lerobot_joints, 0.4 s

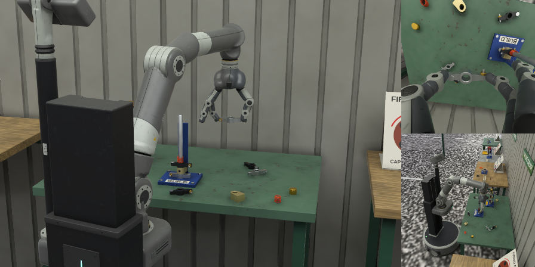R joints 8 23 1 67 -35 108 -149, 641 -73 248, 1 -1 -100, -31 95 -1, 74, tips 0 -52 176, 30 95 177, 0 46 178, -30 95 176. Torso joints 540. Base. Camera -1255 -839 757, 87 41 -27, 42 -91 1
{"j1.pos": 7.9, "j2.pos": 23.1, "j3.pos": 1.4, "j4.pos": 67.1, "j5.pos": -35.5, "j6.pos": 108.2, "j7.pos": -149.4, "grip.pos": 49, "thumb_x.pos": 0.0, "thumb_y.pos": -51.7, "thumb_z.pos": 175.7, "index_x.pos": 30.3, "index_y.pos": 94.7, "index_z.pos": 176.5, "middle_x.pos": 0.0, "middle_y.pos": 45.7, "middle_z.pos": 177.7, "ring_x.pos": -30.3, "ring_y.pos": 95.0, "ring_z.pos": 176.4, "t1.pos": 540.4, "forward.pos": 0.0, "left.pos": 0.0, "turn_left.pos": 0.0}

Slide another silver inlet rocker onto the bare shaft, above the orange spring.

{"j1.pos": 0.6, "j2.pos": 16.4, "j3.pos": 3.1, "j4.pos": 68.8, "j5.pos": -39.9, "j6.pos": 116.0, "j7.pos": -140.7, "grip.pos": 39, "thumb_x.pos": 0.0, "thumb_y.pos": -43.2, "thumb_z.pos": 174.9, "index_x.pos": 30.3, "index_y.pos": 94.6, "index_z.pos": 176.6, "middle_x.pos": 0.0, "middle_y.pos": 32.9, "middle_z.pos": 175.8, "ring_x.pos": -30.3, "ring_y.pos": 94.6, "ring_z.pos": 176.6, "t1.pos": 540.4, "forward.pos": 0.0, "left.pos": 0.0, "turn_left.pos": 0.0}
